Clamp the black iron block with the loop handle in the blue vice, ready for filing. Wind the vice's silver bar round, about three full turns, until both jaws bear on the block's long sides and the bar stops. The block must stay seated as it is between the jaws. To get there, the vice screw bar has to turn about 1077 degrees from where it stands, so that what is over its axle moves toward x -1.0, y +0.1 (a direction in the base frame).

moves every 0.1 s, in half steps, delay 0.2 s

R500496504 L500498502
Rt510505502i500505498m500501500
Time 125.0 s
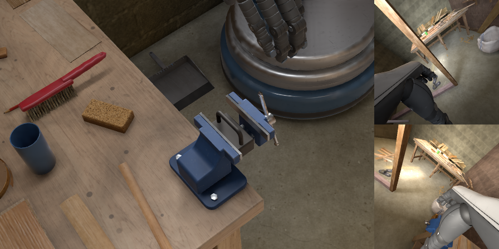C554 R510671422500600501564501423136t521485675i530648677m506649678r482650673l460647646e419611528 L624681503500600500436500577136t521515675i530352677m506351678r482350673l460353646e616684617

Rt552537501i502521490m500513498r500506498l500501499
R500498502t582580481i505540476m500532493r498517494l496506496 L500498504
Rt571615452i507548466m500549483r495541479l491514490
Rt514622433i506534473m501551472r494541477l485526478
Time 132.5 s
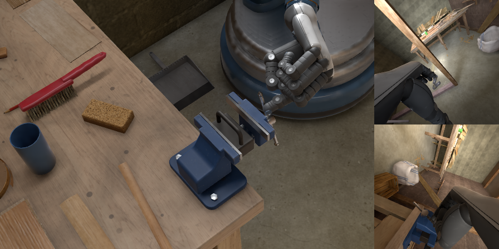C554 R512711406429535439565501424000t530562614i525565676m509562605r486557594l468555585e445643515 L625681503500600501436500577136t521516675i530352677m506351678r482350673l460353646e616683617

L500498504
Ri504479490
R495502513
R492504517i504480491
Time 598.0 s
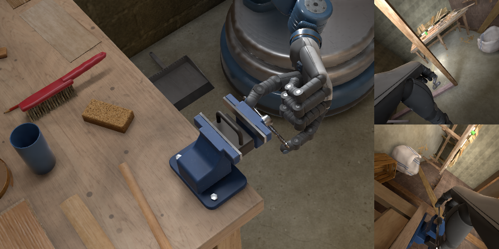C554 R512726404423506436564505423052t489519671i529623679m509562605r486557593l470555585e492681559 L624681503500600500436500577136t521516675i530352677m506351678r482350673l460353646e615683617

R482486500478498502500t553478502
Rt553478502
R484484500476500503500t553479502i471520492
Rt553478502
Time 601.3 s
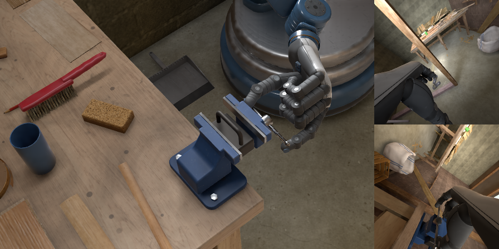C554 R513725404424506435565497424054t490517670i530622679m509562605r486557593l470555585e490681558 L624681503500600501436500577136t521516675i530352677m506351678r482350673l460353646e615683617

R484486502476502499500t529483502
Rt527483502i473513494
R484486502476502499500t529483502
Rt527483502
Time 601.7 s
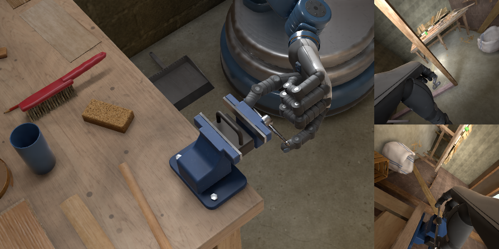C554 R513725404424505435565496424054t491516670i529622679m509562605r486557593l470555585e490681557 L624681503500600501436500577136t521516675i530352677m506351678r482350673l460353646e615683617

R484486502476502499500t532483502i473512494
Rt530483502
R484486502476502499500t527483502
Rt532483502
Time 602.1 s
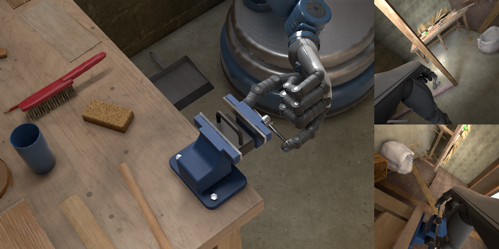C554 R513725404424505435565494424054t491516670i530622679m509562605r486557593l470555585e489680557 L624681503500600501436500577136t521516675i530352677m506351678r482350673l460353646e615683617

R484488502474504499500t528484502
Rt533483502
R484486502476502499500t528483502
R484486502475502497500t533483502
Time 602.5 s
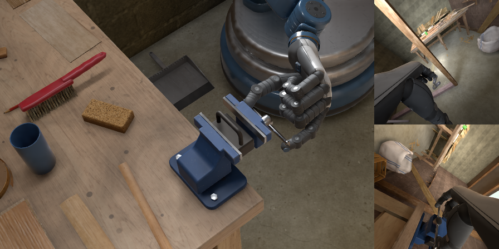C554 R513725403424505435564493424054t491516670i530621679m509562605r486557593l470555585e490680557 L624681503500600501436500577136t521516675i530352677m506351678r482350673l460353646e615683617

Rt529483502
Rt533483503
R484488502474504499500t532483503
Rt526484502
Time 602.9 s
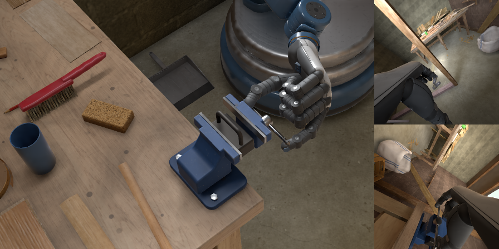C554 R513725403424505435565492424054t491516670i530621679m509562605r486557593l470555585e489680556 L624681503500600501436500577136t521516675i530352677m506351678r482350673l460353646e615683617

R482486502474502497500t533483503
R482486504475502495500t526484502
Rt530483502
R484486502475504495500t527483502i473512495
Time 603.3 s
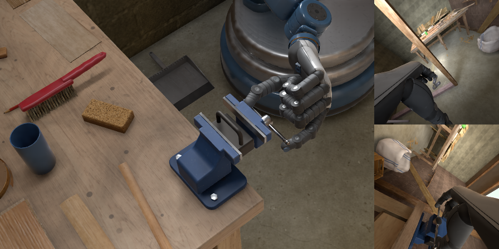C554 R513725403424503435565491424054t491516670i530621679m509562605r486557593l470555585e489680556 L624681503500600501436500577136t521516675i530352677m506351678r482350673l460353646e615683617

Rt530483502
R484488502474502497500t527483502
R484488502473502495500t532483502
Rt526483502
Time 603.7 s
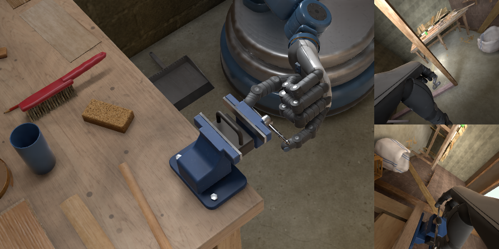C554 R513725403424504435564489424054t491516671i530622679m509562605r486557593l470555585e489680556 L624681503500600501436500577136t521516675i530352677m506351678r482350673l460353646e615683617

R484488502475504495500t528483502
Rt532483502
R484488502473504495500t526483502i473511494
Rt528483502
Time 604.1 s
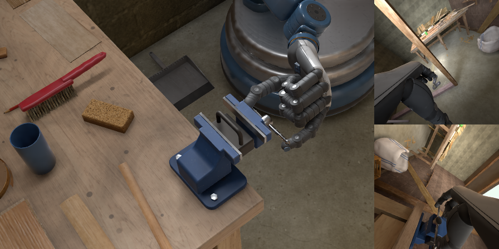C554 R513725403424504435564488425054t491516671i530622679m509562605r486557593l470555585e488680555 L624681503500600501436500577136t521516675i530352677m506351678r482350673l460353646e615683617

Rt532483502
R484488502473504495500t527483502i473511495
R484488502473504493500t532483502
hold
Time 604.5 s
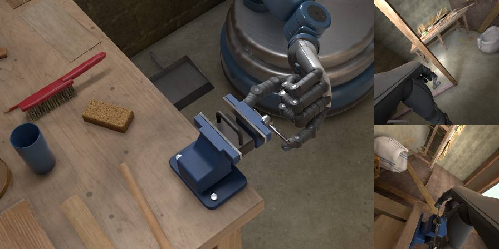C554 R513725403424503435564487425054t492516671i530621679m509562605r486557593l470555585e488680555 L624681503500600501436500577136t521516675i530352677m506351678r482350673l460353646e615683617

Rt527483502
R482488504473504493500t530483502
Rt531483502
R484488502
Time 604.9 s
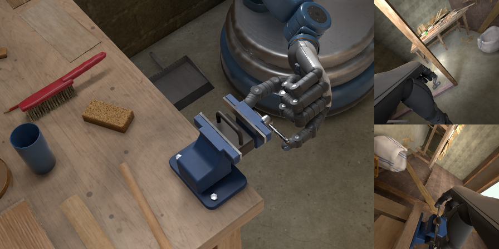C554 R513725403424503435564485425054t492516671i530621679m509562605r486557593l470555585e488680555 L624681503500600501436500577136t521516675i530352677m506351678r482350673l460353646e615683617

R484488502475504493500t528483502
R484488502473504491500
hold
hold
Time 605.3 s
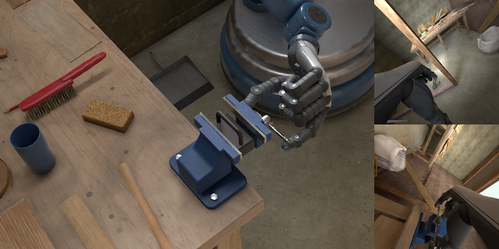C554 R513724403424502435564484425054t492516671i530622679m509562605r486557593l470555585e488680554 L624681503500600501436500577136t521516675i530352677m506351678r482350673l460353646e615683617

R484488502473504491500t528483502i472510495
hold
hold
Rt528483502
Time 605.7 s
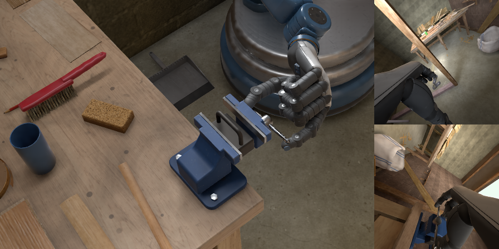C554 R513724403424502435564482425054t492516671i531622679m509562605r486557593l470555585e488680554 L624681503500600501436500577136t521516675i530352677m506351678r482350673l460353646e615683617

R482490504473504491500
hold
R484490502473504491500
hold
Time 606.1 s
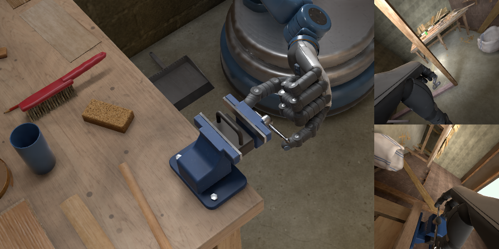C554 R513724403424502435564481425054t492516671i531622679m509562605r486557593l470555585e488680553 L624681503500600501436500577136t521516675i530352677m506351678r482350673l460353646e615683617

R484488502473504489500
hold
Ri472509495
R484490502473504491500
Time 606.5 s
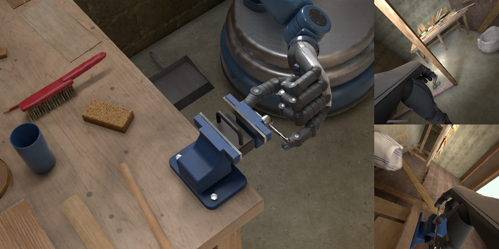C554 R513724403424502435564480426054t492516671i531622679m509562605r486557593l470555585e488680553 L624681503500600501436500577136t521516675i530352677m506351678r482350673l460353646e615683617

hold
hold
hold
R484490502475504489500
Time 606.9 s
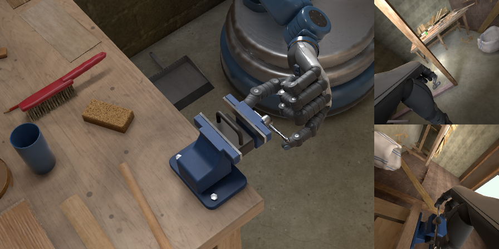C554 R513724403424501435564478426054t492516671i531622679m509562605r486557593l470555585e488680553 L624681503500600501436500577136t521516675i530352677m506351678r482350673l460353646e615683617

hold
R484488502473504489500
R484490502473504489500
R484488502472504487500
R484488502
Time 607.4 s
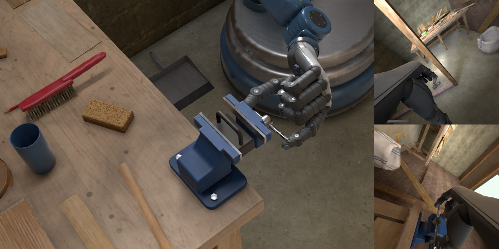C554 R513724403424501435563478426054t492516671i531622679m509562605r486557593l470555585e488680552 L624681503500600501436500577136t521516675i530352677m506351678r482350673l460353646e615683617

Ri473508495
R484488502472504487500
hold
R484488502472504487500
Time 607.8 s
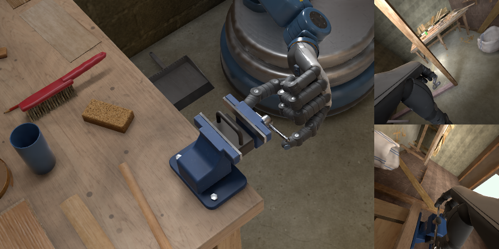C554 R513724403424501435563476426054t492516671i531622679m509562605r486557593l470555585e488680552 L624681503500600501436500577136t521516675i530352677m506351678r482350673l460353646e615683617

hold
R484488502472504487500
hold
R486488501472504487500i472508495
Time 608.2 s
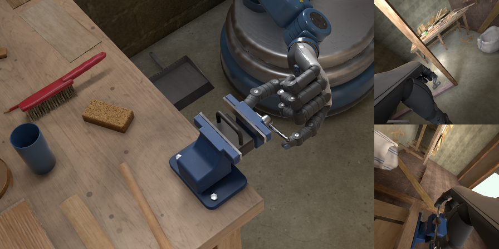C554 R513724403424501435563474427054t492516671i532621679m509562605r486557593l470555585e488680552 L624681503500600501436500577136t521516675i530352677m506351678r482350673l460353646e615683617

hold
R484490502471504489500
R484490502
R486488500472504487500
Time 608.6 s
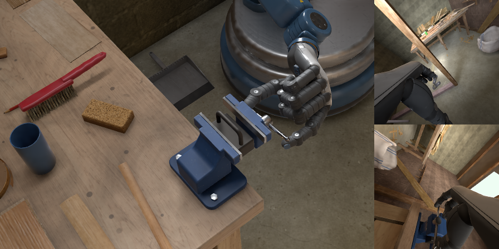C554 R513724403424501435563473427054t492516671i532621679m509562605r486557593l470555585e488680551 L624681503500600501436500577136t521516675i530352677m506351678r482350673l460353646e615683617

R486488500472504485500
hold
R484488502472504487500
hold
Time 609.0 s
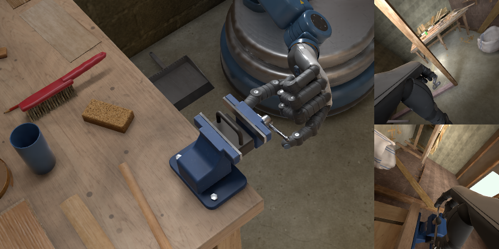C554 R513724403424500435562471427055t492515671i532621679m509562605r486557593l470555585e488680551 L624681503500600501436500577136t521516675i530352677m506351678r482350673l460353646e615683617

R484490502470504487500
hold
hold
R484488502472504487500i472509495
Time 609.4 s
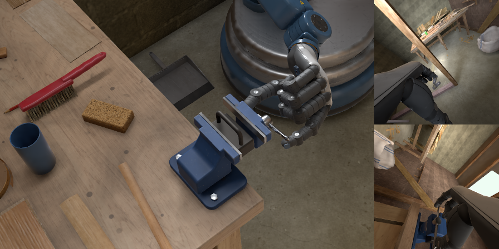C554 R513724403424500435562470428054t492515671i532621679m509562605r486557593l470555585e488680550 L624681503500600501436500577136t521516675i530352677m506351678r482350673l460353646e615683617

R484488502472504485500
hold
R484490502472504487500
R484490502470504487500
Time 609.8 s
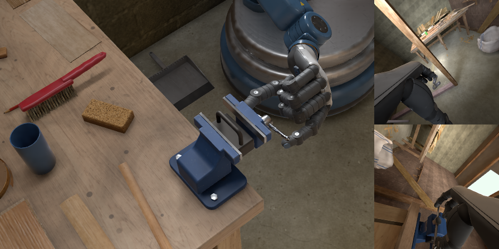C554 R513724403424500435562469428054t492515671i532620679m509562605r486557593l470555585e488680550 L624681503500600501436500577136t521516675i530352677m506351678r482350673l460353646e615683617

Ri472510495
R484490502472504485500
R484490502472504485500i471510495
hold
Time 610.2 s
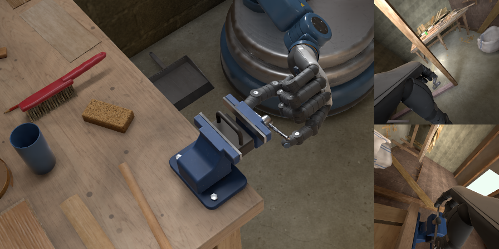C554 R513724403424499435562467428055t492515671i532621679m509562605r486557593l470555585e488680549 L624681503500600501436500577136t521516675i530352677m506351678r482350673l460353646e615683617

R484490502470504485500
hold
hold
R484490502472504485500
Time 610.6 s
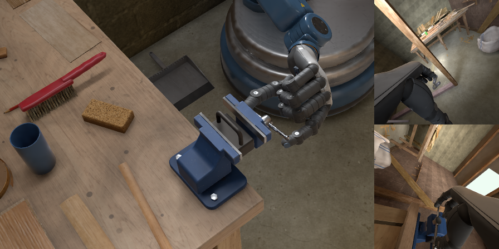C554 R513724403424499435561466429054t492515671i532621679m509562605r486557593l470555585e489680549 L624681503500600501436500577136t521516675i530352677m506351678r482350673l460353646e615683617

hold
R484490502470504485500
Ri471511495
hold
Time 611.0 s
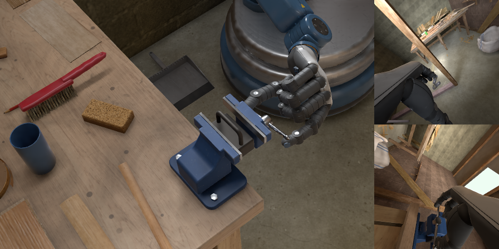C554 R513724403424500435561465429055t492515671i533621679m509562605r486557593l470555585e489680549 L624681503500600501436500577136t521516675i530352677m506351678r482350673l460353646e615683617

R484490502472504485500
hold
R484490502470504483500
hold
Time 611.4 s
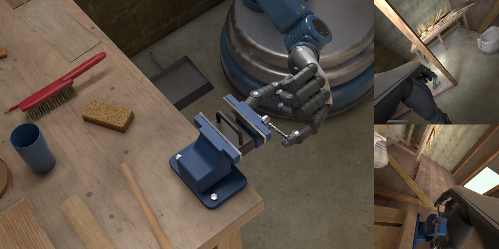C554 R513724403424499435561463430054t492516671i533621679m509562605r486557593l470555585e489680548 L624681503500600501436500577136t521516675i530352677m506351678r482350673l460353646e615683617

hold
R486490501472504485500
R486490501470504483500
hold
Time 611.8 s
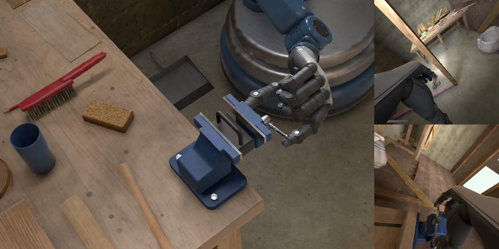C554 R513724403424499435560462430054t492516671i533621679m509562605r486557593l470555585e489680548 L624681503500600501436500577136t521516675i530352677m506351678r482350673l460353646e615683617

hold
R484490502472504483500
hold
R484490502470504483500
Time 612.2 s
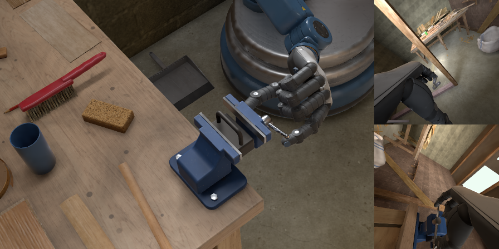C554 R513724403424499435560461431054t492516671i533621679m509562605r486557593l470555585e489680548 L624681503500600501436500577136t521516675i530352677m506351678r482350673l460353646e615683617

hold
hold
R486490501470504483500i470510496
hold
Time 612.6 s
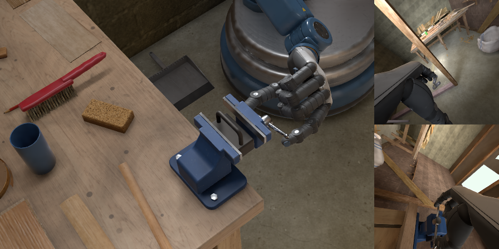C554 R513724403424498435560459431054t492516671i533621679m509562605r486557593l470555585e489680547 L624681503500600501436500577136t521516675i530352677m506351678r482350673l460353646e615683617

hold
R484490502472504483500
R484490500470504481500
Ri470509494
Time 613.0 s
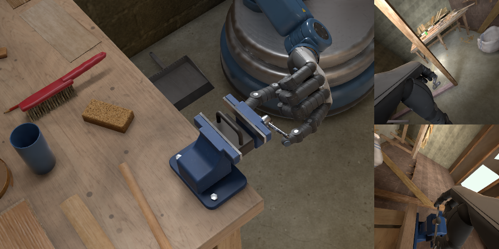C554 R513724403424498435560458432054t492516671i533622680m509562605r486557593l470555585e489680547 L624681503500600501436500577136t521516675i530352677m506351678r482350673l460353646e615683617

hold
R484490502472504481500
R484490502470504481500
hold
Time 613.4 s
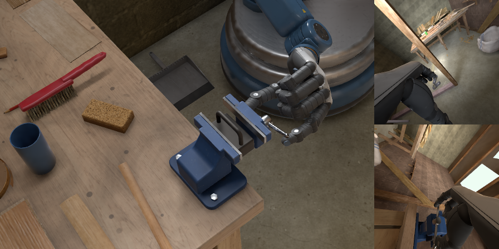C554 R513724403424498435559457432054t492516671i534621679m509562605r486557593l470555585e489680547 L624681503500600501436500577136t521516675i530352677m506351678r482350673l460353646e615683617

hold
R484492502470504483500i470509495
hold
hold
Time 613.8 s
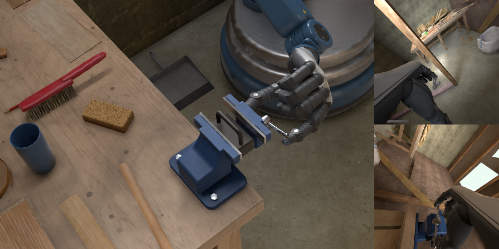C554 R513723403424498435559455433054t492516671i534621679m509562605r486557593l470555585e490680546 L624681503500600501436500577136t521516675i530352677m506351678r482350673l460353646e615683617

R484490502472504481500
hold
hold
hold
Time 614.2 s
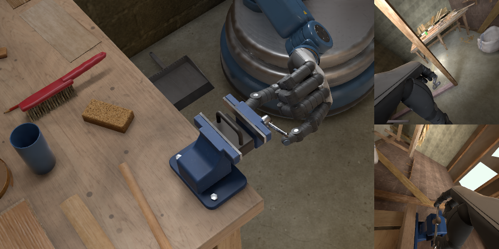C554 R513723403424498435558454433054t492516671i534621679m509562605r486557593l470555585e490680546 L624681503500600501436500577136t521516675i530352677m506351678r482350673l460353646e615683617

R486492501470504483500
R486490501470502481500i470508495
hold
R486490500472504481500
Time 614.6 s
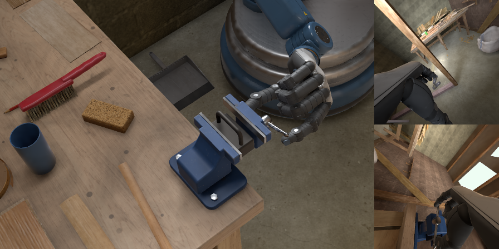C554 R513723403424497435558453434054t492516671i534621679m509562605r486557593l470555585e490680545 L624681503500600501436500577136t521516675i530352677m506351678r482350673l460353646e615683617

hold
R486492501470502483500
R484492502470502481500
hold
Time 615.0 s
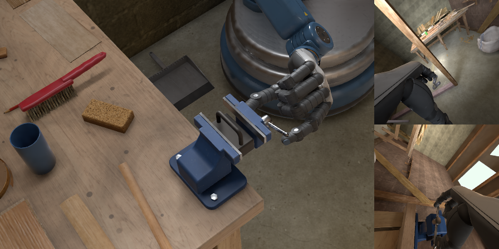C554 R513723403424497435558452434054t493516671i534621679m509562605r486557593l470555585e491680545 L624681503500600501436500577136t521516675i530352677m506351678r482350673l460353646e615683617

hold
R486492500470504483500
hold
hold
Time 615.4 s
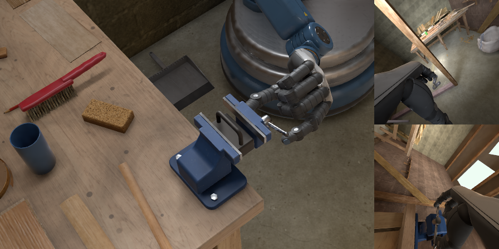C554 R513723403424498435557450435054t492516671i534621679m509562605r486557593l470555585e491680545 L624681503500600501436500577136t521516675i530352677m506351678r482350673l460353646e615683617

R486490501470502481500
hold
hold
R486490500472504481500
